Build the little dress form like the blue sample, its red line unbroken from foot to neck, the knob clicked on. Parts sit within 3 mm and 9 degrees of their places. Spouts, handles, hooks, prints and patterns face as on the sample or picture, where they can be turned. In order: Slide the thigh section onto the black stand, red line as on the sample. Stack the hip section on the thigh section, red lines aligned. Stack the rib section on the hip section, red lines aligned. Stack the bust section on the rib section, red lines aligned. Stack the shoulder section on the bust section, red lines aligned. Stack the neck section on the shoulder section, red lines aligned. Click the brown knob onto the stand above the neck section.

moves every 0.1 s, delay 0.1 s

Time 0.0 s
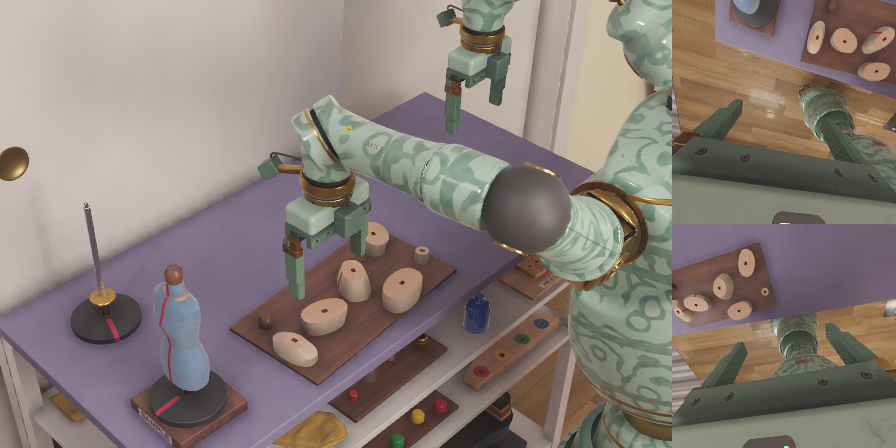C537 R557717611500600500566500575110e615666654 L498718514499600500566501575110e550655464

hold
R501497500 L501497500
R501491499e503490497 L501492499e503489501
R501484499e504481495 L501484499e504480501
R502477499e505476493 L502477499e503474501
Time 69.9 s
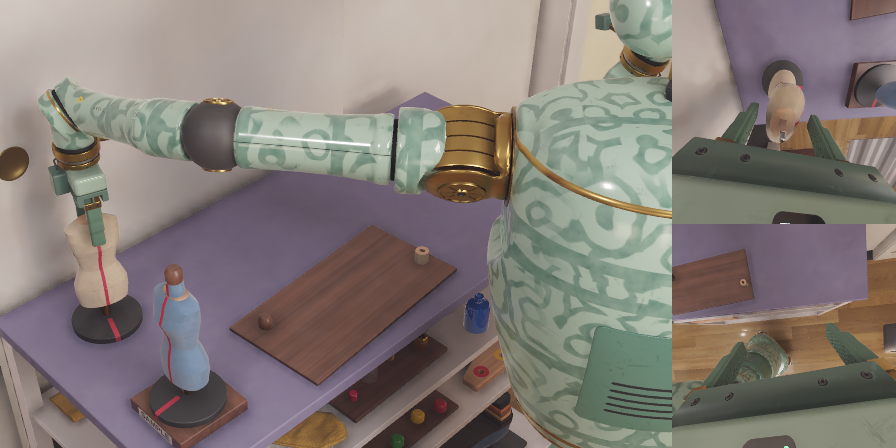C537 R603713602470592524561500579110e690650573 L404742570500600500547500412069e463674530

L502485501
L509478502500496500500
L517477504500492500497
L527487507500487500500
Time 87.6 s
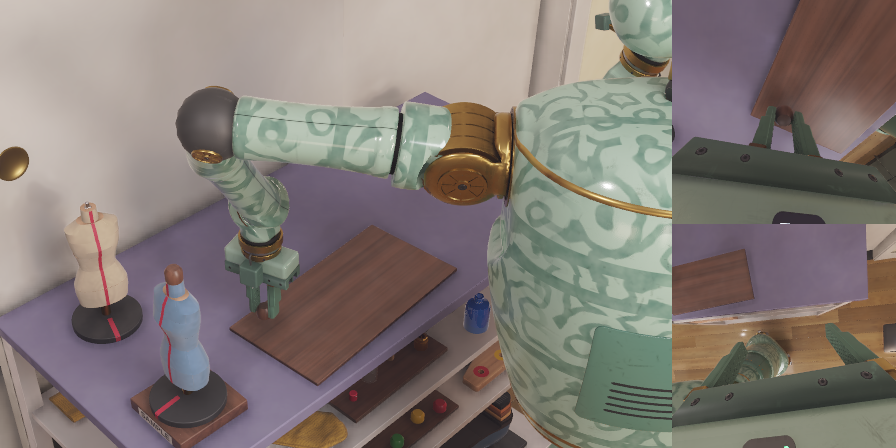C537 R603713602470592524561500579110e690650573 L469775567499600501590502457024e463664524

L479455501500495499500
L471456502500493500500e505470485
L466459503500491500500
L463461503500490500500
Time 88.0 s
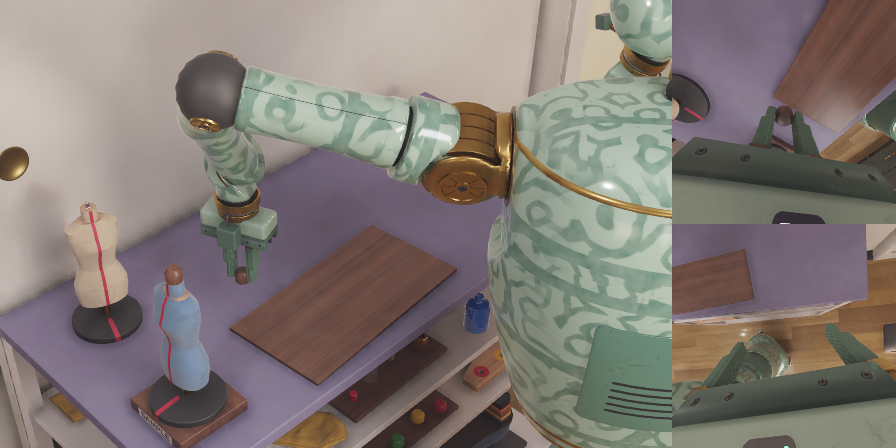C537 R603713602470592524561500579110e690650573 L457756567499600501595501468024e465650518

L462462503499490500500
L463462503499491500500
L463461503500491500500
L463461503500490500500
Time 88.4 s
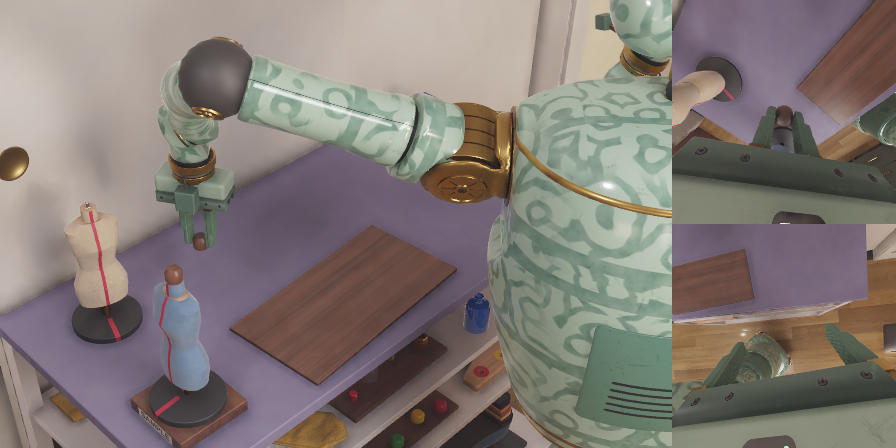C537 R603713602470592524561500579110e690650573 L443742568500600501598501479024e467644514

L463462502500490500500
L461464503500490500500
L459467503500489501500
L455473503499488501500
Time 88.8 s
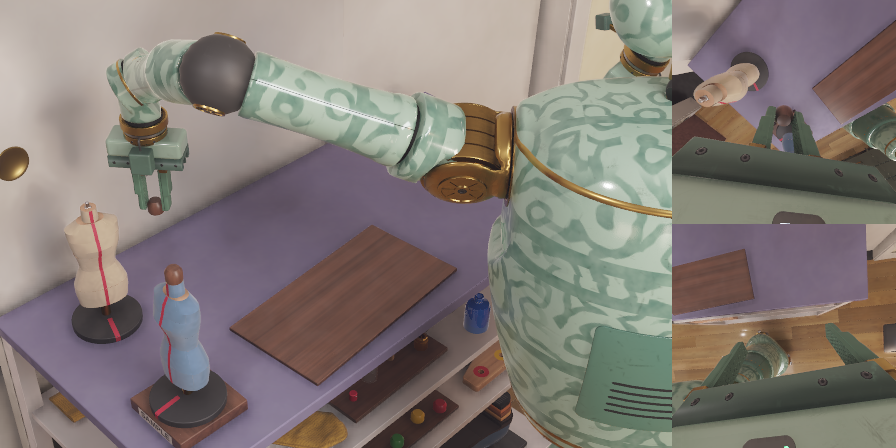C537 R603713602470592524561500579110e690650573 L427726569500600501600500494024e467644515

L452480504500488501500
L453491505500489501500e490540522
L458501505500490501500e492548526
L472509502500492501500
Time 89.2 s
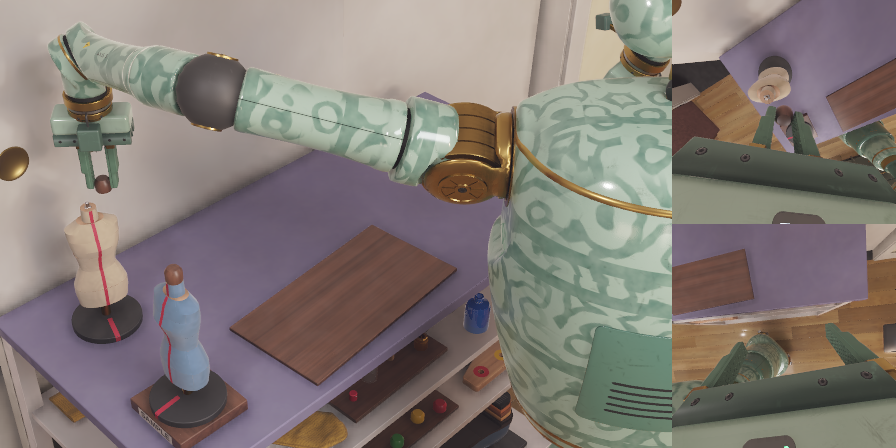C537 R603713602470592524561499579110e690650573 L406722571501600501599499512024e463659524

L486511499499495501500
L495506499
hold
hold
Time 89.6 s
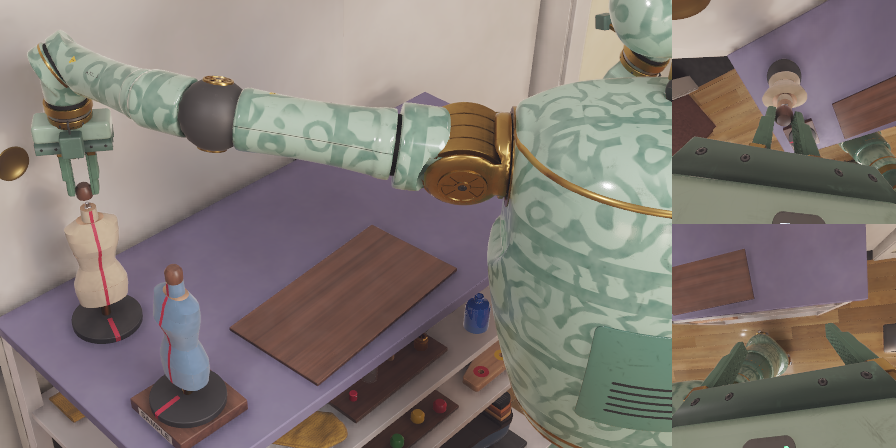C537 R603713602470592524561500579110e690650573 L404724570500600501599500515024e463665528

L500500500
L500500500
hold
L501501500500500500490
L501504501
